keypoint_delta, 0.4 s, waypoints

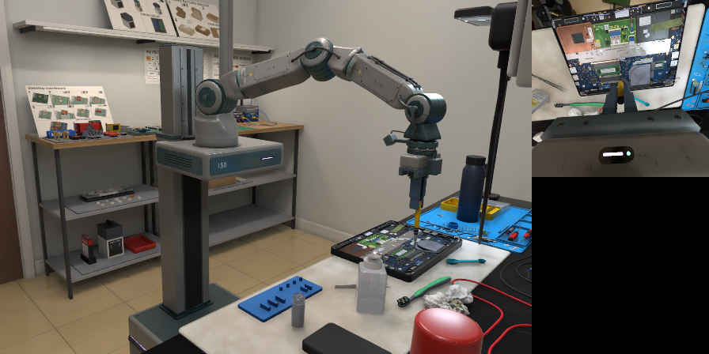R 367 273 932, 1 100 -1, 73 0 68, 10. Base. Camera 409, 1 23 97, 100 -2 0

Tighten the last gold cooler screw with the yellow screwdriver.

R498500496524500501477501500 B500500500
